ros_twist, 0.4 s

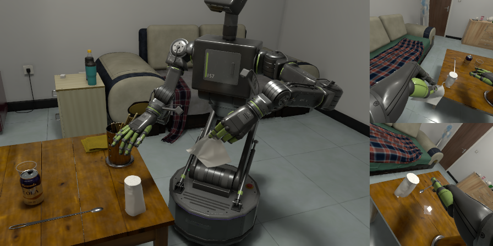R 555 -157 731, 16 -6 -99, 93 -34 17, 0, tips 56 104 75, 22 114 121, 4 124 122, -18 145 97, -40 123 85. L 603 133 884, -11 -64 -76, -98 18 -1, 0, tips 15 -39 125, 18 -52 126, 6 -45 63, -10 -43 56, -22 -42 51. Camera 1427 360 1323, -84 -33 -43, -39 92 5

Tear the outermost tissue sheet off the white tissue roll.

right_twist: {linear: {x: 0.000, y: 0.000, z: 0.000}, angular: {x: 0.00, y: 0.00, z: 0.00}}
right_gripper: {position: 0.000}
right_thumb: {thumb_x: 0.000, thumb_y: 0.000, thumb_z: 0.000}
right_index: {index_x: 0.000, index_y: 0.000, index_z: 0.000}
right_middle: {middle_x: 0.000, middle_y: 0.000, middle_z: 0.000}
right_ring: {ring_x: 0.000, ring_y: 0.000, ring_z: 0.000}
right_little: {little_x: 0.000, little_y: 0.000, little_z: 0.000}
left_twist: {linear: {x: 0.000, y: 0.000, z: 0.000}, angular: {x: 0.00, y: 0.00, z: 0.00}}
left_gripper: {position: 0.000}
left_thumb: {thumb_x: 0.000, thumb_y: 0.000, thumb_z: 0.000}
left_index: {index_x: 0.000, index_y: 0.000, index_z: 0.000}
left_middle: {middle_x: 0.000, middle_y: 0.000, middle_z: 0.000}
left_ring: {ring_x: 0.000, ring_y: 0.000, ring_z: 0.000}
left_little: {little_x: 0.000, little_y: 0.000, little_z: 0.000}
